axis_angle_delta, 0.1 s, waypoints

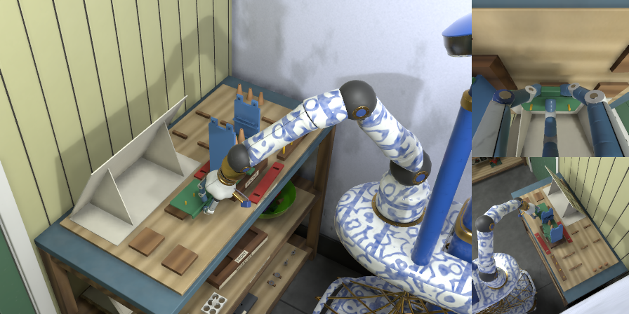R 532 321 88, 45 0 -89, 45 87 23, 22, tips 0 -23 146, 20 13 146, -8 5 146. Base. Camera -161 1246 1290, 40 -63 -67, -84 -54 0

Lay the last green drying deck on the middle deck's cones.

position: -2.9 -1.0 1.4; rotation: -0.83 0.03 -0.56 0.4; gripper: 0.7; thumb: 0.0 1.1 -0.4; index: -1.4 -0.9 -0.6; middle: 1.2 -0.7 -0.8
